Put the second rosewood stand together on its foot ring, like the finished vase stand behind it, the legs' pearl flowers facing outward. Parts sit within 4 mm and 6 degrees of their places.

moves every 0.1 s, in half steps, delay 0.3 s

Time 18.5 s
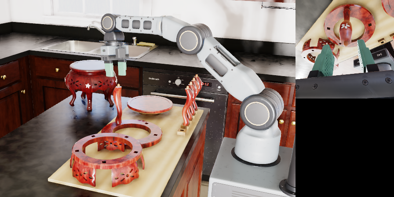C520 R474595588506598481579507561046e543552552

R544496499504540501500
R544496497503542500500
R543498498503542500500
R544498499504540498500
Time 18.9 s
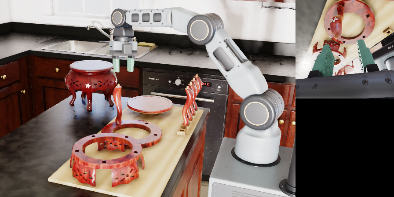C520 R482592588501598482592506538046e551542549

R546498498504540498500
R546498498503540500500
R546498498503540500500
R544498499502540497500
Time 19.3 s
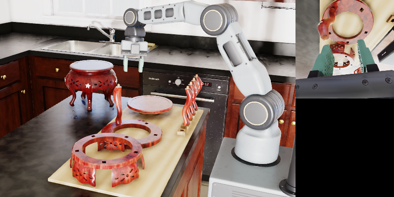C520 R491592588496599485599505509046e561534545

R544500499502540497500
R544500499502540497500
R546500498502540497500
R546500498502540497500
